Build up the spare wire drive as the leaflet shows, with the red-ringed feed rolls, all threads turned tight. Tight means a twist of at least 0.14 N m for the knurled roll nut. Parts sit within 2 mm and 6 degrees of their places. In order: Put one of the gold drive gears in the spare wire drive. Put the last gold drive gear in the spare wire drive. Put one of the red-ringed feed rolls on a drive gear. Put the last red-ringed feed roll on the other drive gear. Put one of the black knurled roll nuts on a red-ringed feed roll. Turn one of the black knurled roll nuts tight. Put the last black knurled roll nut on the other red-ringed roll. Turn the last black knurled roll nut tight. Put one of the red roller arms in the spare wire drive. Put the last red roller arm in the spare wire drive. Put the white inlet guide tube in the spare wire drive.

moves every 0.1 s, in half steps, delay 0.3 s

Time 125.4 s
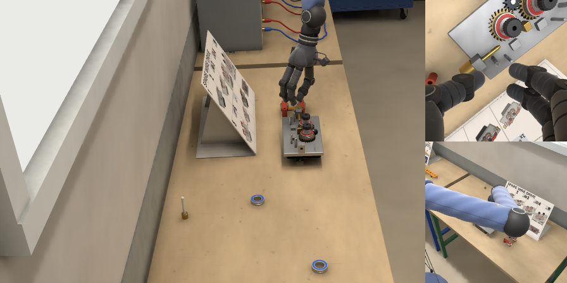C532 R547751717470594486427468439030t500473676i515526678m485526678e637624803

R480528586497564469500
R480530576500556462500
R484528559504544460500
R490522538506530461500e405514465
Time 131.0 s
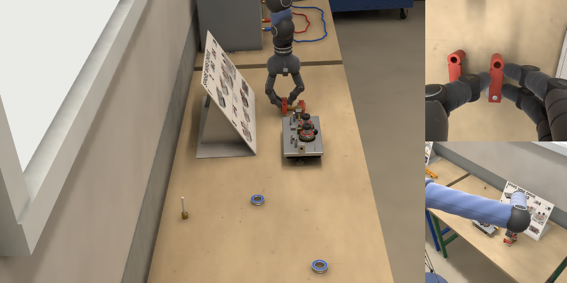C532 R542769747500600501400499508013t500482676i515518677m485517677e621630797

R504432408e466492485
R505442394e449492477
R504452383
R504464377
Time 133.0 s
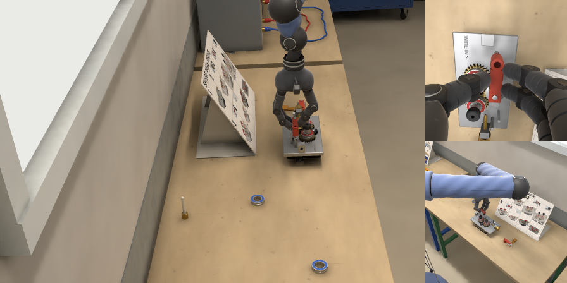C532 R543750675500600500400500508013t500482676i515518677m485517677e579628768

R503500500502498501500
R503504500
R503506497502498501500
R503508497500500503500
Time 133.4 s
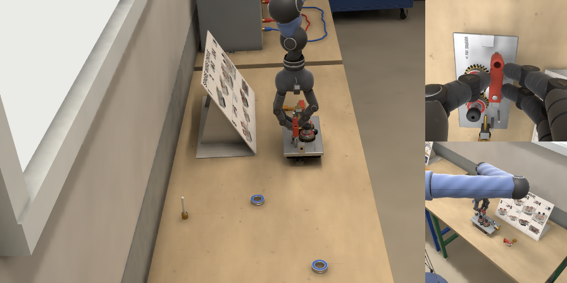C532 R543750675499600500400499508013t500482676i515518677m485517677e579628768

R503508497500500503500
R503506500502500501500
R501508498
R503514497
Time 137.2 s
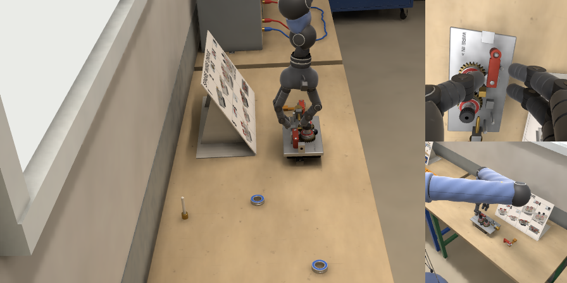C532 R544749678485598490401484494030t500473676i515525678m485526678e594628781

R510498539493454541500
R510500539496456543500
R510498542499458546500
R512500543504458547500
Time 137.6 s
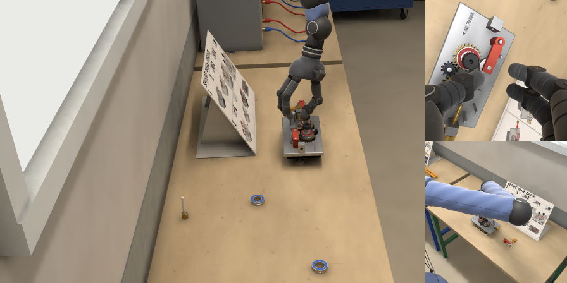C532 R545749686467591475415459465030t500473676i515525678m485526678e620627796

R513500544507458549500
R512500546514458550500
R513498551523456552500
R513500551534456548500
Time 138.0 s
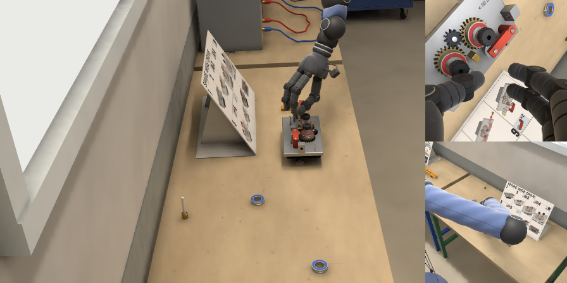C532 R547749694450579464446439442030t500473676i515525678m485526678e643627804

R511500553540456543500
R511502553545456536500
R513506551549458534500
R512508548552458531500
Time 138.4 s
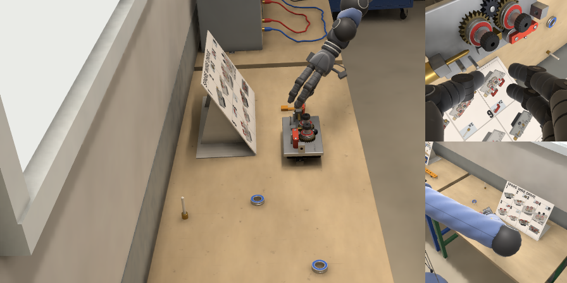C532 R549748703439569462483442420030t500473676i515525678m485526678e654625807

R514510550553460527500
R513508551556458519500
R511508550558456514500
R508508550562454503500
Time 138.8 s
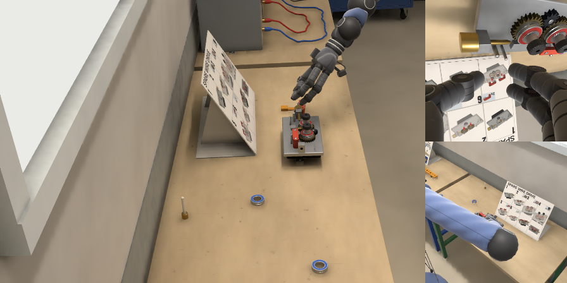C532 R551751716434568468526480406030t500473676i515525678m485526678e663622808

R507508549562452490500
R505508548560450479500
R505508548558446472500
R505510548553442469500
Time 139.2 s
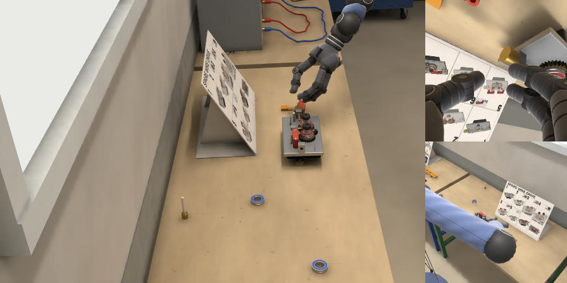C532 R553753728442578478557519420030t500473676i515525678m485526678e666620809

R504514549546440465500e422510489
R505520545537444460500
R503522544532444457500
R501518531522458456500
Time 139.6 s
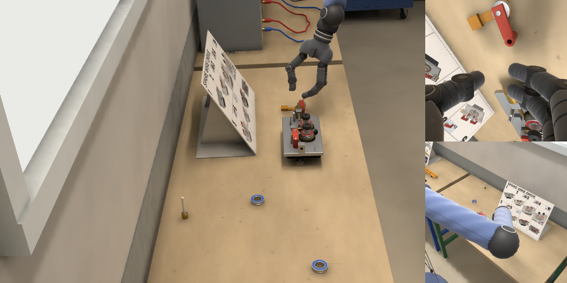C532 R555756737462592489584529454030t500473676i515525678m485526678e660620808

R502514517514474460500
R501504506510486472500
hold
hold
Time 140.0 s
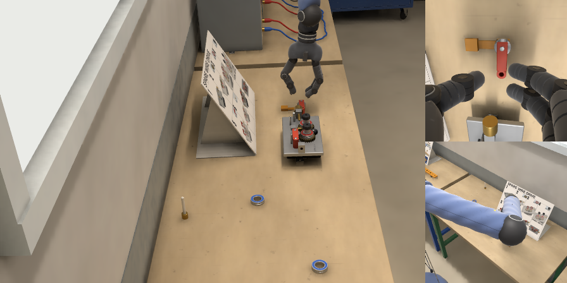C532 R556761746494600498599505491030t500473676i515525678m485526678e637624803

R504498498
hold
R501498498
R501498498
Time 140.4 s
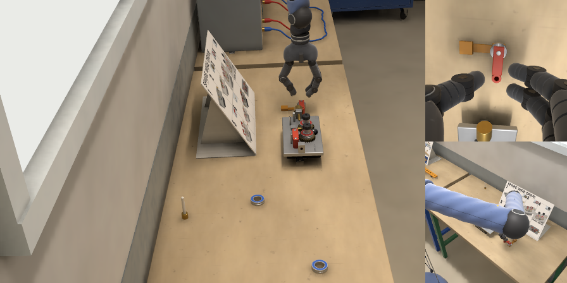C532 R556761746500600500600500493030t500473676i515525678m485526678e633624802

R501498498
hold
hold
R504510498
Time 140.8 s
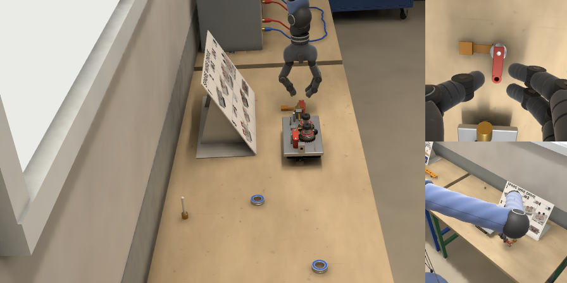C532 R556762746500600500600500493030t500473676i515525678m485526678e632624801

R504522498
R505534497
R504538495499502502500
R505538497
R504530498
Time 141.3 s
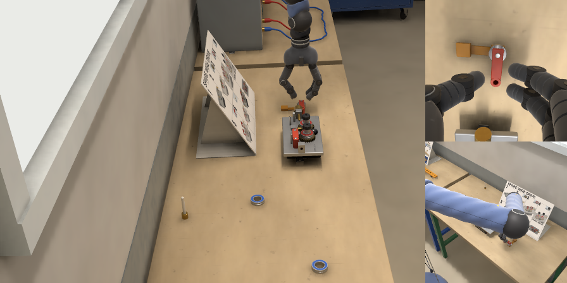C532 R556766746500600500600500493030t500473676i515525678m485526678e631626801

R501518498
R501510498e488498496
R501504498e493500497
hold
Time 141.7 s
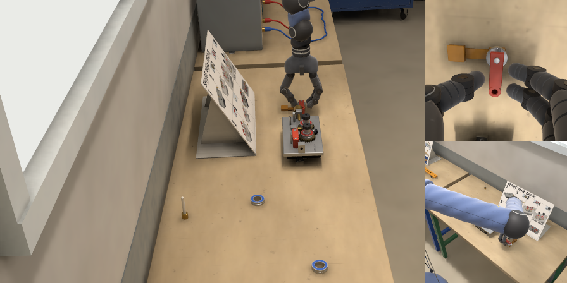C532 R557774746500600500600500492030t500473676i515525678m485526678e629629800

hold
hold
hold
hold
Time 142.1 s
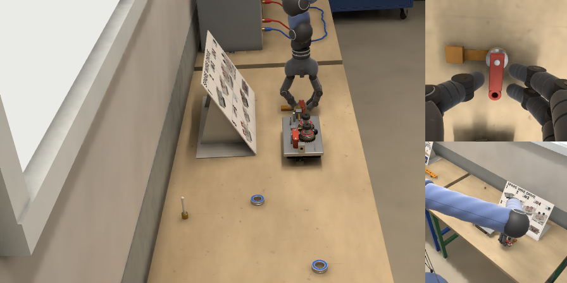C532 R557775746500600500600500492030t500473676i515525678m485526678e629628800

R503494497
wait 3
Rt500504500i500495500m500495500
R501498498503500500500
Rt500504500
Rt500504500i500495500m500495500
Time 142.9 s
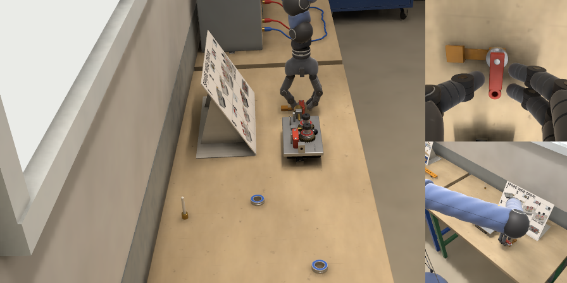C532 R557774746500600500600500492030t500473676i515525678m485526678e629628800

Rt500504500i500495500m500495500
Rt500504500m500495500
Rt500499500i500501500m500495500
Rt500502499i500498499m500498499
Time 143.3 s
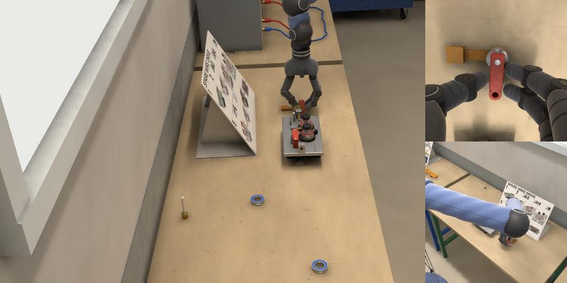C532 R557774746500600501600500492018t500479676i515519678m485520678e628628800

Rt500507497i500494498m500496498
Rt500512496i500491497m500493497
R503496497
R503494497m500492497
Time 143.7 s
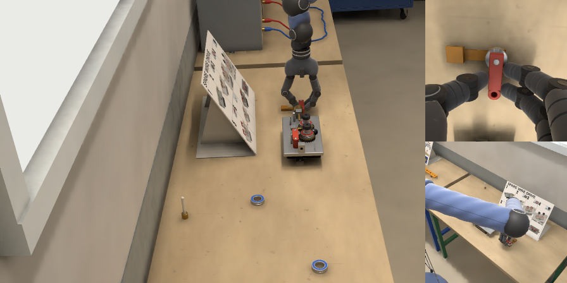C532 R557774746500600501600500492016t500479676i515518678m485517678e628628800

R503490497t500510496i500492497
R501484498
R501474496500506500500
R500464490500516500500
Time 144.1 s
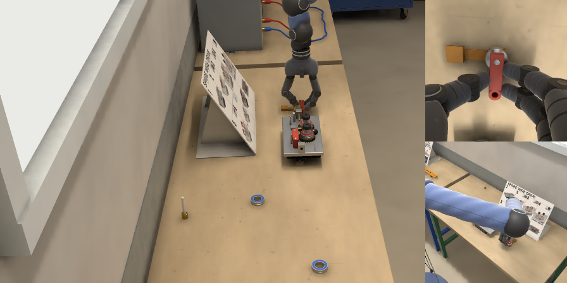C532 R557774746500600501600500492013t500481676i515517678m485517678e628628800

R498456483500530500500
R496450479500542500500
R494448472500556500500
R495450468500564497500
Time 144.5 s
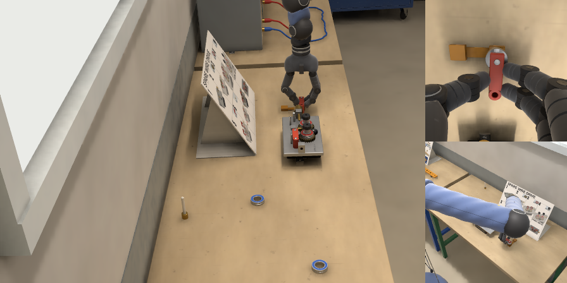C532 R556769745500600501599500484013t500481676i515517678m485517678e630627800

R495450465500566497500e485490496
R493450464501568498500e485490496
R492452465501568498500e484494495
R495460465500568497500e484498495
